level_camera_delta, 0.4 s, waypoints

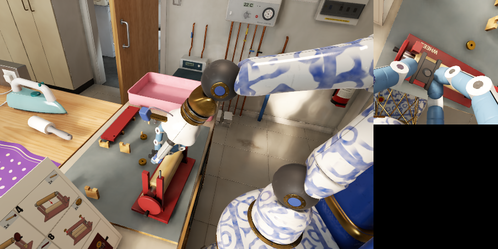R -35 384 395, -44 88 16, 33 -1 94, 12, tips 0 -30 146, 5 3 147, -5 3 147. Base. Camera 621, 5 60 80, 100 -8 0

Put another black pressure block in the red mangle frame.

R494501490499500500502t500513495i483491489m518490488 B500500500
